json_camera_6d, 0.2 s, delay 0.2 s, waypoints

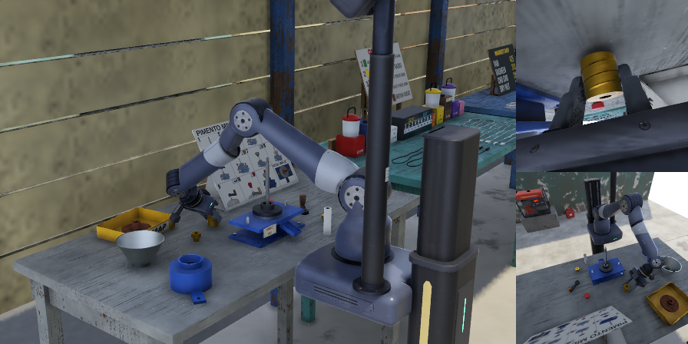R -146 144 2201, 41 50 76, -82 -17 55, 37. Base. Camera 817, -1 -96 -29
{"arm": {"position": [-0.146, 0.144, 2.201], "rotation": [-0.400, 0.851, -0.342, -0.820, -0.165, 0.548], "gripper": 0.037}, "base": [0.000, 0.000, 0.000]}

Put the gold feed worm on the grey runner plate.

{"arm": {"position": [-0.127, 0.071, 2.167], "rotation": [-0.395, 0.850, -0.347, -0.827, -0.165, 0.537], "gripper": 0.000}, "base": [0.000, 0.000, 0.000]}
